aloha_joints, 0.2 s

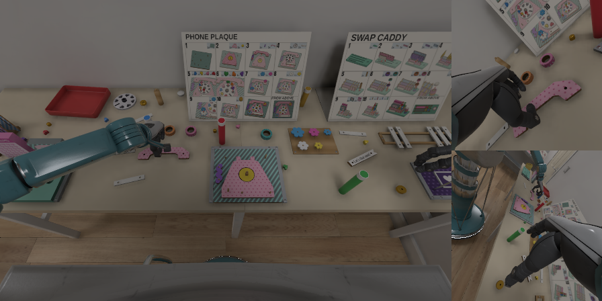R joints -3 55 36 95 94 -107 -72, 320 -490 990, 0 0 -100, 34 94 0, 96, tips 15 -12 123, 21 106 124, 4 106 125. L joints 49 44 -72 98 22 -60 65, 513 219 815, 0 0 -100, -100 -1 0, 21, tips 17 -22 106, 17 -72 108, 6 -43 74. Torso joints 346. Base. Head 0 57. Camera 125 0 1388, 54 0 -84, 0 -100 0
[0.851, 0.763, -1.248, 1.706, 0.378, -1.041, 1.132, 0.22, 0.017, -0.022, 0.106, 0.017, -0.072, 0.108, 0.006, -0.043, 0.074, -0.050, 0.966, 0.628, 1.665, 1.633, -1.868, -1.256, 1.00, 0.015, -0.012, 0.123, 0.021, 0.106, 0.124, 0.004, 0.106, 0.125, 0.346, 0.000, 0.000, 0.000, 0.000, 0.999]

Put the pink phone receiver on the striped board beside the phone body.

[0.843, 0.746, -1.281, 1.656, 0.351, -0.994, 1.157, 0.22, 0.016, -0.022, 0.106, 0.017, -0.072, 0.108, 0.006, -0.043, 0.074, -0.050, 0.965, 0.627, 1.664, 1.633, -1.868, -1.257, 1.00, 0.015, -0.012, 0.123, 0.021, 0.106, 0.124, 0.004, 0.106, 0.125, 0.346, 0.000, 0.000, 0.000, 0.000, 0.998]
